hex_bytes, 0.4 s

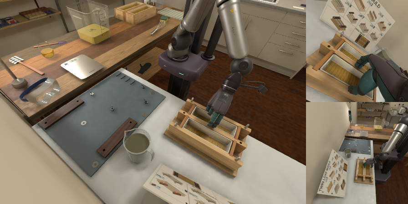R 302 526 369, -1 100 0, -56 -1 -83, 61, tips 15 7 125, 24 83 126, 6 84 125, -10 43 56, -22 42 51. Base. Camera 625, 4 76 65, 100 -5 0

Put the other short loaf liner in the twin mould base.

8008008008008008002D48007A17F480084B8028028587FF8037E68628037E9843800800800
